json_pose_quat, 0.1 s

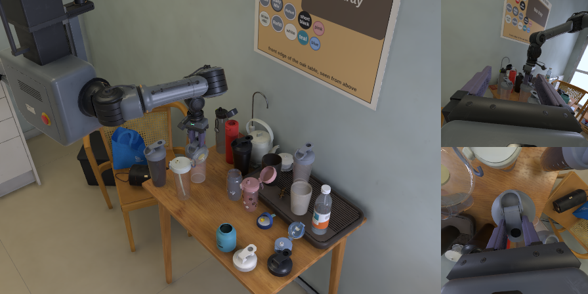R 468 -188 206, 0 0 -100, -22 98 0, 34. L 311 147 354, 70 -69 17, -70 -71 0, 94. Base. Camera -643 -1297 1410, 59 52 -62, 65 -76 -2
{"right": {"position": [0.468, -0.188, 0.206], "rotation": [0.001, 0.112, -0.994, 0.002], "gripper": 0.034}, "left": {"position": [0.311, 0.147, 0.354], "rotation": [0.291, 0.595, -0.246, 0.708], "gripper": 0.094}, "base": [0.000, 0.000, 0.000]}

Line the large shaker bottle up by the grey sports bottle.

{"right": {"position": [0.468, -0.188, 0.205], "rotation": [0.001, 0.111, -0.994, 0.001], "gripper": 0.056}}
